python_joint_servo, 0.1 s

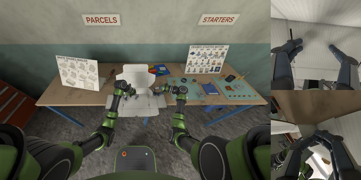R joints 18 15 86 86 -88 109, 596 -169 906, 17 71 -68, -35 -60 -72, 0, tips 0 -2 143, 12 5 145, -12 4 146. L joints -14 16 99 36 -96 113, 555 40 871, 10 2 -99, 2 -100 -2, 71, tips 0 45 146, 12 -43 147, -12 -43 147. Torso joints 592. Base. Head 0 53. Camera 105 -2 1590, 61 0 -79, 0 -100 0
right.servo_j([0.318, 0.262, 1.496, 1.502, -1.539, 1.908])
right.gripper.move(0.000)
right.move_thumb(0.000, -0.002, 0.143)
right.move_index(0.012, 0.005, 0.145)
right.move_middle(-0.012, 0.004, 0.146)
left.servo_j([-0.247, 0.276, 1.732, 0.631, -1.678, 1.979])
left.gripper.move(0.071)
left.move_thumb(0.000, 0.045, 0.146)
left.move_index(0.012, -0.043, 0.147)
left.move_middle(-0.012, -0.043, 0.147)
torso.move(0.592)
base.move(0.000, 0.000, 0.000)
head.move(0.000, 0.919)

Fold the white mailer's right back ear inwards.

right.servo_j([0.259, 0.225, 1.607, 1.441, -1.531, 1.930])
right.move_thumb(0.000, 0.016, 0.133)
right.move_index(0.012, -0.010, 0.139)
right.move_middle(-0.012, -0.011, 0.138)
left.servo_j([-0.239, 0.259, 1.716, 0.647, -1.647, 1.951])
left.gripper.move(0.076)
left.move_thumb(0.000, 0.048, 0.146)
left.move_index(0.012, -0.044, 0.147)
left.move_middle(-0.012, -0.046, 0.148)
torso.move(0.591)
